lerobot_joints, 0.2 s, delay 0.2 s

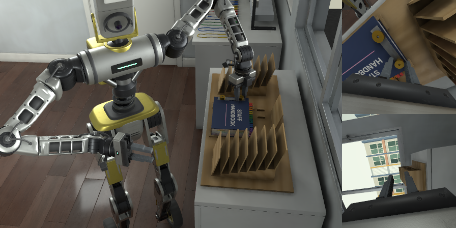R joints 66 55 -117 134 -64 -48 23, 374 -45 1021, 70 71 -1, 6 -7 -100, 30. L joints 52 126 -85 130 -90 56 -166, 166 472 949, 0 0 -100, -15 99 0, 32. Torso joints 467. Base. Camera 1224 -327 1894, -72 32 -62, 44 90 -5
{"right_j1.pos": 66.5, "right_j2.pos": 55.5, "right_j3.pos": -117.2, "right_j4.pos": 133.6, "right_j5.pos": -63.7, "right_j6.pos": -48.3, "right_j7.pos": 23.2, "right_grip.pos": 27, "left_j1.pos": 52.4, "left_j2.pos": 125.8, "left_j3.pos": -85.4, "left_j4.pos": 130.3, "left_j5.pos": -90.4, "left_j6.pos": 55.9, "left_j7.pos": -165.8, "left_grip.pos": 29, "t1.pos": 467.5, "forward.pos": 0.0, "left.pos": 0.0, "turn_left.pos": 0.0}

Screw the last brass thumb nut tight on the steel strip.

{"right_j1.pos": 66.5, "right_j2.pos": 55.5, "right_j3.pos": -117.2, "right_j4.pos": 133.6, "right_j5.pos": -63.8, "right_j6.pos": -48.3, "right_j7.pos": 23.2, "right_grip.pos": 27, "left_j1.pos": 52.2, "left_j2.pos": 125.9, "left_j3.pos": -85.3, "left_j4.pos": 130.4, "left_j5.pos": -90.4, "left_j6.pos": 55.8, "left_j7.pos": -159.8, "left_grip.pos": 28, "t1.pos": 467.5, "forward.pos": 0.0, "left.pos": 0.0, "turn_left.pos": 0.0}
